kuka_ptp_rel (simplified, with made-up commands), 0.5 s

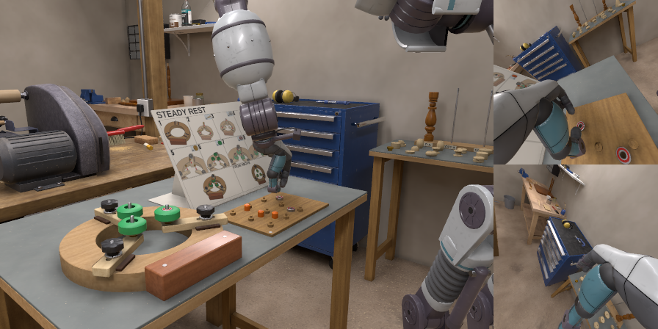R joints 113 22 -60 113 67 -115 78, 599 53 573, 0 0 -100, 100 0 0, 119, tips 21 -14 152, 30 130 154, 6 130 155. L joints -16 118 -65 129 94 47 -25, 162 518 35, 0 1 -100, -91 41 0, 18, tips 24 -31 133, 25 -85 135, 8 -54 93. Torso joints 517. Base. Camera -887 663 373, 97 -5 -24, -5 -100 0

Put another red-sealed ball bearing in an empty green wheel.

R: PTP_REL {A1 0.19, A2 -0.03, A3 0.11, A4 0.00, A5 0.06, A6 -0.11, A7 0.00}
L: PTP_REL {A1 -0.68, A2 -1.74, A3 1.15, A4 -1.07, A5 0.61, A6 -0.52, A7 -0.98}
L: GRIP(18.4)
SET_torso({t1 -0.9})
